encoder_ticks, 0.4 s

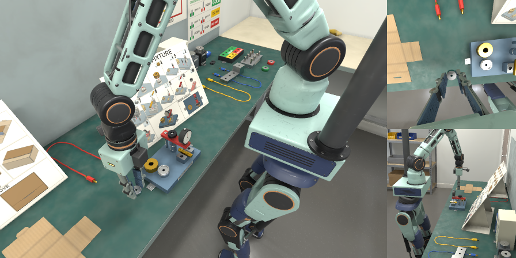R joints -43 41 12 108 -15 32 59, 317 383 107, 1 2 -100, 11 -99 -2, 27. Torso joints 437. Base. Camera 14 589 636, 37 -63 -68, -86 -51 1
1554,2512,2185,3275,1881,2410,2717,27,437,0,0,2048

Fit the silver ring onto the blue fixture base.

1656,2439,2172,3436,1880,2326,2727,19,436,0,0,2048
